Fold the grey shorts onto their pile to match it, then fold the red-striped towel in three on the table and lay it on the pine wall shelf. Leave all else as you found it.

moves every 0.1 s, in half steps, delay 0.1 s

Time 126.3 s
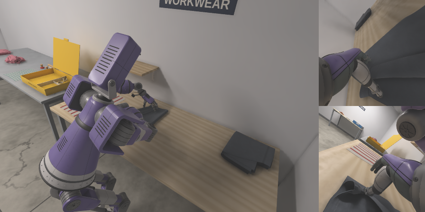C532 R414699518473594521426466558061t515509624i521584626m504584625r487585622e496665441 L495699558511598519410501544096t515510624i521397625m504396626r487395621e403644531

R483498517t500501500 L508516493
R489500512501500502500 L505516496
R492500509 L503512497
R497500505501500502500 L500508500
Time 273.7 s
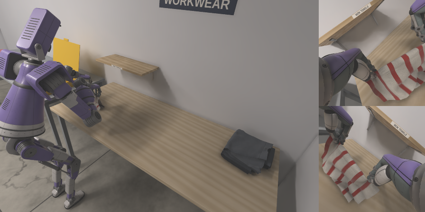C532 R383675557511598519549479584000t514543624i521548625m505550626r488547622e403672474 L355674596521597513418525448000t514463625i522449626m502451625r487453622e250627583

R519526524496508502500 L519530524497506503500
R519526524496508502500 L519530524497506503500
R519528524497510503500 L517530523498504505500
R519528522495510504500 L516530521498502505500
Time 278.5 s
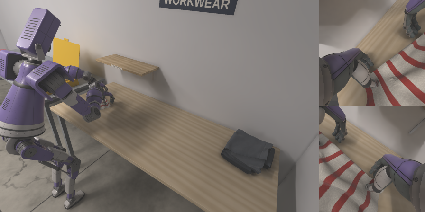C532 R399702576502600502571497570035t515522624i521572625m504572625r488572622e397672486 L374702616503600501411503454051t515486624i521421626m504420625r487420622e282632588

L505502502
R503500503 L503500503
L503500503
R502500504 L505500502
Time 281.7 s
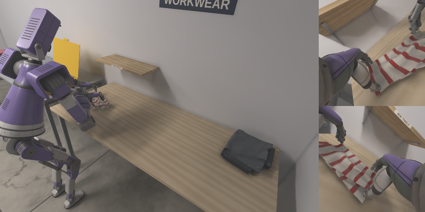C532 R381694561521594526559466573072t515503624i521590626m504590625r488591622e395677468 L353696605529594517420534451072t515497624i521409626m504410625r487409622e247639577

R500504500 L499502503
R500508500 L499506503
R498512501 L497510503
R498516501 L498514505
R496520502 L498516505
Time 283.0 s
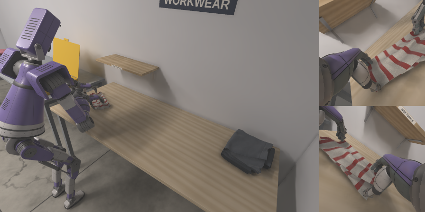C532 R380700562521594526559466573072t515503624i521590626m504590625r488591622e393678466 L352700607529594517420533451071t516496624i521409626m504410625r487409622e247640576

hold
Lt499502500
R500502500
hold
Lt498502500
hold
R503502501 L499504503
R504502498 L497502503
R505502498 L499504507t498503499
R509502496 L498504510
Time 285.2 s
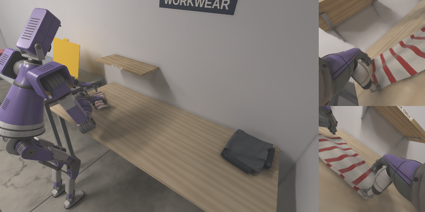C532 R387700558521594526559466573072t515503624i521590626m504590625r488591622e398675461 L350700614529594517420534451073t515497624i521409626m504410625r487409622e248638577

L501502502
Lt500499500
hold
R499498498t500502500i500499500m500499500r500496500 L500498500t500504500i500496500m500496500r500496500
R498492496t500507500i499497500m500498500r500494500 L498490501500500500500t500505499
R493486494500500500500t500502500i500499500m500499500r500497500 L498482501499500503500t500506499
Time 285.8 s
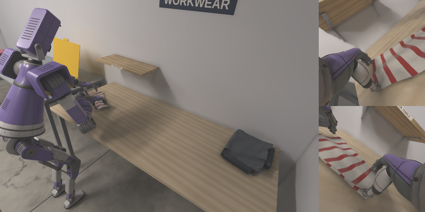C532 R387700558521594526559466573070t515504625i521589626m504590625r488589622e398675461 L350700614529594517420534451076t515498625i521407626m504408625r487407622e248638578

R490480493498500501500t500499500r500502500 L497476497t500502500
R486482493497500503500i500501500m500501500 L497478488498500505500m500499500
R481486497493502505500i500501500 L500488476495502509500t500499500
R478492499491506508500 L507496462494504511500
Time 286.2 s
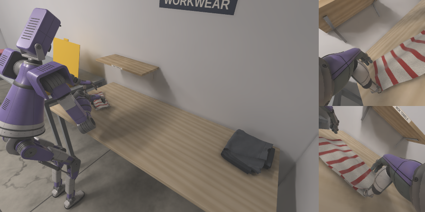C532 R384697556520595525560468574069t515505625i521589626m504589625r488589622e397676461 L349695613526595516419530450081t515502625i521406626m504406625r487405622e247635579

R475494502491508508500 L511500449492504512500t500499500
R477496503489508509500 L513500451492504512500
R483498505489506509500 L512500462492504512500
R490500507489506509500 L509504476492502512500
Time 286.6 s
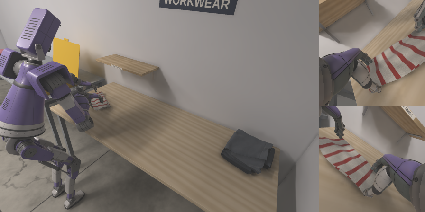C532 R379695556515598516565478572070t515505625i521589626m504589625r488589622e392678467 L351695603518598510415521452080t515501624i521406626m504406625r487405622e249634580

R495504509489508509500 L505506491494502511500
R499508512489508509500 L504508498494502511500
R503508512491508508500e495498524 L501508502495502509500
R504508509494506507500 L501508502495502509500
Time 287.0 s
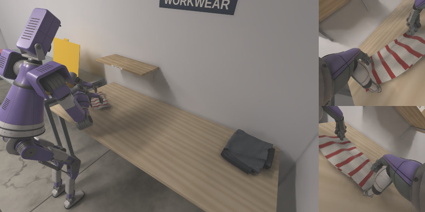C532 R378697558509599508570488570070t515505625i521589626m504589625r488589622e388679473 L352697601510599506413511452080t515501625i521406626m504406625r487405622e253633582

R504506509496504506500 L500506500
R502506505497502503500 L502504499499500503500
hold
hold
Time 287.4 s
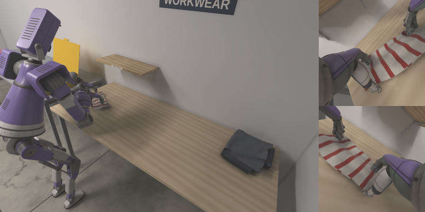C532 R379698559505600505573493568070t515505625i521589626m504589625r488589622e388679476 L352698601506600504412508452080t515501625i521406626m504406625r487405622e255632583

hold
R500504500 L501506502
R497514499 L502516504
R497522497 L503522503
R494522496 L505524502
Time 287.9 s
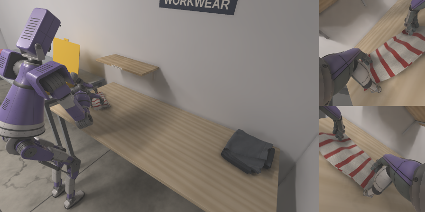C532 R378700559505600505572493569070t515505625i521589626m504589625r488589622e388679475 L352700601506600504412507452080t515501625i521406626m504406625r487405622e255633583

R494522496 L505524502
R496522495 L505524502
R497520497 L503520503
R497510499
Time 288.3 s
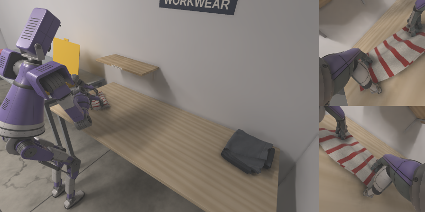C532 R378704558506600505572492569070t515505624i521589626m504590625r488589622e387679473 L354703602507600504412508452083t515503624i521406626m504406625r487405622e257635583

Rt500499500 L496514500
R500506500 L496510500t501496501
Rt501498500 Lt501495501
L496508502
Lt501495500
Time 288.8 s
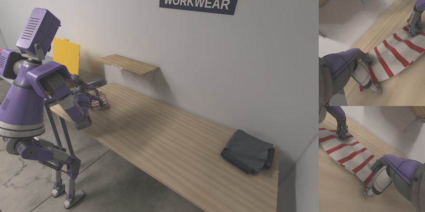C532 R377704558505600505573493569069t514506624i521589626m504590625r488589622e386679473 L354704602505600503412506452082t514503624i521406626m504406625r487405622e258635583

Rt501497500 L498508501
Lt501495500
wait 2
L500506500t501494501
Rt501497500
Rt502496500
hold
R500506500t501504500i500496500m500495500r500496500 Lt500491501i500504500m500505500r500504500
R501506502 L503506501t500492501
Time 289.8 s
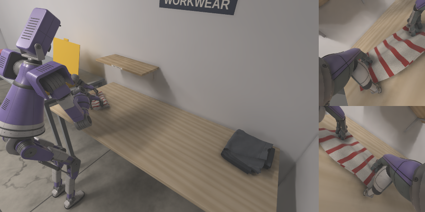C532 R377704558505600505573493569070t515505624i521589626m504590625r488589622e386679473 L353704602506600504412507452082t515502624i521406626m504406625r487405622e258635583

R503506503t500505500i500496500m500495500r500496500 L506506504i500504500m500505500r500504500
R506506504t500505500i500496500m500495500r500495500 L507506506i500504500m500505500r500504500
R507506506i500495500m500495500r500495500 L507506506t500493500i500504500m500505500r500504500
R507506506t501506500m500495500r500495500 L506506504t500496500i500504500m500505500r500505500
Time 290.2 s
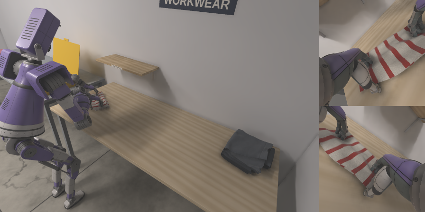C532 R378704559505600505572493569063t514505624i521584626m504583625r488583622e387679473 L354704602506600503412507452075t515501624i521411626m504413625r487411622e259635583

R507504506i500495500m500495500r500495500 L506506504t500498500i500504500m500505500r500505500
R507504506i500495500m500495500r500495500 L507506506i500504500m500505500r500505500
R506506504t500507501i500495500m500495500r500495500 Li500504500m500505500r500505500
R506506504i500495500m500495500r500495500 L504506505i500504500m500505500r500505500
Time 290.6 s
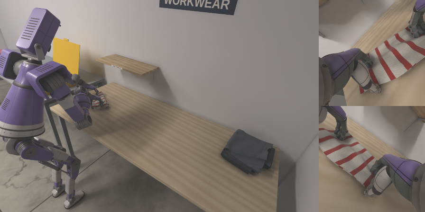C532 R379704560505600505572493569056t515507624i521578626m504577626r488577622e387679474 L355704603506600503412507452069t515502624i521416626m504419625r487417622e260635583

R506506504i500495500m500495500r500495500 L506506504i500505500m500505500r500505500
R507506506t500505500i500494500m500495500r500494500 L507506506i500505500m500505500r500505500
R507506506i500494500m500494500r500494500 L507508506i500505500m500505500r500505500
R507506506i500494500m500494500r500494500 L507506506i500505500m500505500r500505500
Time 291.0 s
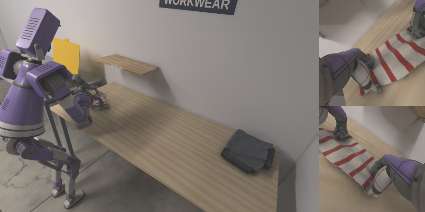C532 R379704560505600505572494569050t514507625i521573626m504572626r488572622e387679474 L356704603506600504412507452065t515502624i521421626m504424625r487422622e260636583

R507506506t501506500i500494500m500494500r500494500 L506506504i500505500m500505500r500506500
R507506506i500494500m500494500r500494500 L506506504i500506500m500505500r500506500
R506506504i500494500m500494500r500494500 L506506504i500506500m500505500r500506500
R506506504t500508500i500494500m500494500r500494500 L507506506i500506500m500505500r500506500
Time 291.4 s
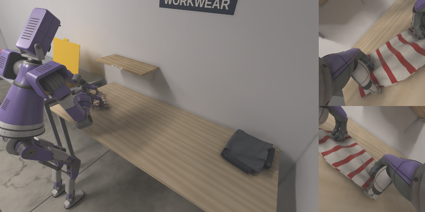C532 R380704561505600505572493569043t515508624i521565626m504565626r488564622e387679475 L357704604506600503412507452059t515502624i521427626m504430625r487429622e262636584

R507506506i500493500m500494500r500494500 L507506506i500506500m500505500r500506500
R507506506t500509500i500493500m500494500r500494500 L507506506i500506500m500505500r500506500
R506506504t500509500i500493499m500494499r500494500 L506508504i500506500m500505500r500506500
R506506504t501510500i500492499m500494499r500494499 L506508504i500507500m500505500r500506500
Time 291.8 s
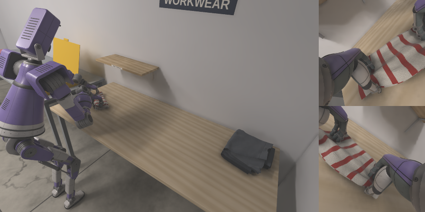C532 R381704562505600505572493569032t514511625i521558626m504558626r488557622e388679475 L359704605506600503412507452052t515502624i521435626m504436625r487437622e263636584

R506506504t500510500i500493500m500494500r500494499 L504506505i500507500m500505500r500506500
R507506506t500511499i500494499m500495500r500495500 L505506507i500507500m500505500r500506500
R507506506t500511500i500494499m500495500r500496500 L507508506i500508499m500505500r500506500
R506506504t500510500m500496500 L506508504500500500500i500508499m500505500r500506500
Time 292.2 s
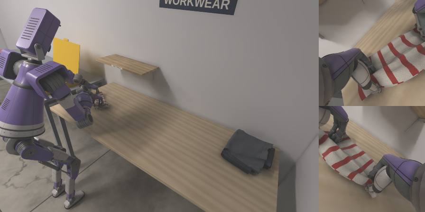C532 R382704563505600505572493569017t515519625i521550626m504551625r488550622e388678476 L360704605506600504412507452045t515502624i521442626m504442625r487444622e264636584

R505506502t500510500m500497500 L503508503i500507499m500505500r500506499
Rt500512499 Li500506499m500505500r500506499
Rt500513498m500498499 Li500505498m500505500
Rt501524494i499492497m501494497 Li500504499m500505500
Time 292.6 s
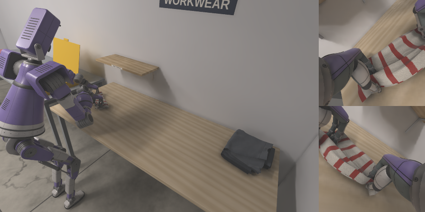C532 R382704563505600505572493569009t515523626i521548625m504548626r488547622e388678476 L361704606506600503412507452037t515501624i521450626m504449625r487451621e265636584

R503506501t503534488i498485493m501491495 Lt500490501i500503499m500501499
Rt503536486i497483492m501491495 Lt501477500i499508497m500503498
R503506501t503536485i497483491 L500510500t502464497i498514493m500505496
Lt502462495i498515492m500509496
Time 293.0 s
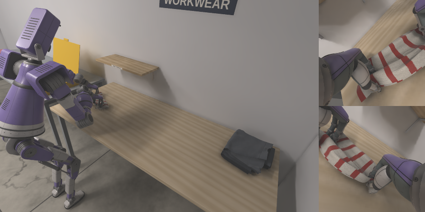C532 R382704563505600505572493569003t515529625i521547624m504546625r488548622e388678476 L361704606506600503412506452029t515498624i521455624m504453624r487454621e265636584

Rt503536485 L501510502t502465492m501508497
Lt502472492
Lt502472492m501504499
Lt501471491
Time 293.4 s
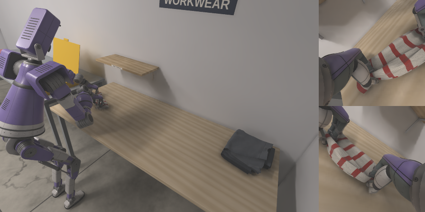C532 R382704563505600505572493569002t515529625i522547624m503546625r488548622e388678476 L361704606506600504412507452004t516479624i520461621m504458622r487454621e265636584

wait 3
R503500501 L498504501500500500500
R503492501 L499496503t501472491
R503482503502500499500 L501488502501500497500
R503472503503500497500 L501478502
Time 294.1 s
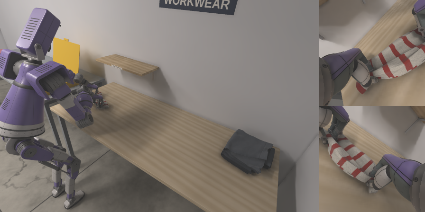C532 R383703563505600505572493569002t515530625i522547624m503546625r488548622e388678476 L361703606506600504412508453003t517477623i520460622m504458623r487454621e265636584

R504464505505500496500 L503468501502498495500
R505458507505498496500 L505458502503498492500
R510456507506496493500 L506456504505496491500
R512458508508494492500 L508456503507496490500
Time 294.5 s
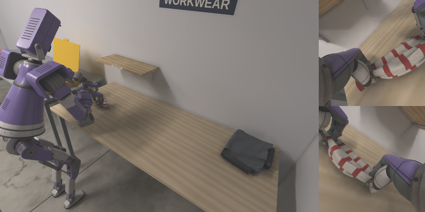C532 R384696564508599508572489569002t515530625i522547624m503547625r488548622e389678478 L362696606510599505413512452002t516475623i520459622m504458623r487454621e263634585

R514458507509494492500 L508458503506494489500
R517458508509494492500e524488505 L505460502506494489500
R518458507509494490500 L504458500506494489500
R517460504509492492500 L504460498507492490500
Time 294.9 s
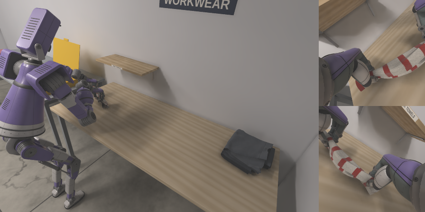C532 R387687566514598514568480571002t515530625i522547624m503547625r488548622e393676479 L364687607518598511416520449002t516475623i520458622m504458623r487454621e260634584

R517458504511490491500 L502458495509490490500
R516458502511488491500 L500458491508488488500e488500497
R516458502511490491500 L500458489508488488500
R515460500511490491500 L497460488509490490500
